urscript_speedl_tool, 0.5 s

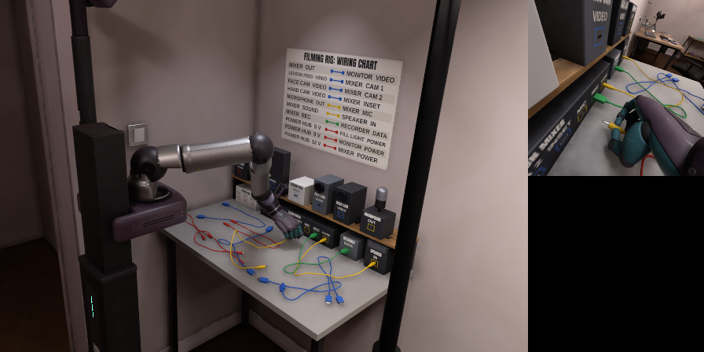R 164 835 1590, 28 92 27, 69 0 -73, 0, tips 18 38 106, 19 56 108, 7 44 63, -10 41 57, -20 38 54. Base. Camera 858, 2 34 94, 100 -5 0

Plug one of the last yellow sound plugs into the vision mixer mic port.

speedl(in_tool([0.000, 0.000, 0.000, 0.00, 0.00, 0.00]), a=5)
rq_move(254)
set_thumb([0.000, 0.000, 0.000])
set_index([0.000, 0.000, 0.000])
set_middle([0.000, 0.000, 0.000])
set_ring([0.000, 0.000, 0.000])
set_little([0.000, 0.000, 0.000])
set_base([0.000, 0.000, 0.000])
